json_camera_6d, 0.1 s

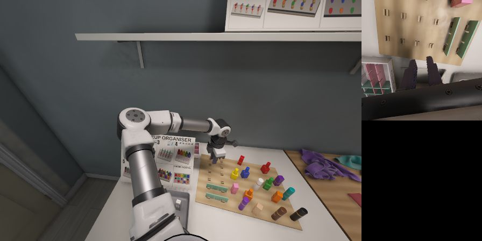R 179 215 663, 1 82 58, 15 57 -81, 20. Base. Camera 711, 0 -82 -57
{"arm": {"position": [0.179, 0.215, 0.663], "rotation": [0.989, -0.090, 0.119, 0.149, 0.571, -0.807], "gripper": 0.020}, "base": [0.000, 0.000, 0.000]}

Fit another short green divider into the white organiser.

{"arm": {"position": [0.183, 0.240, 0.638], "rotation": [1.000, 0.000, -0.011, -0.009, 0.574, -0.819], "gripper": 0.020}, "base": [0.000, 0.000, 0.000]}
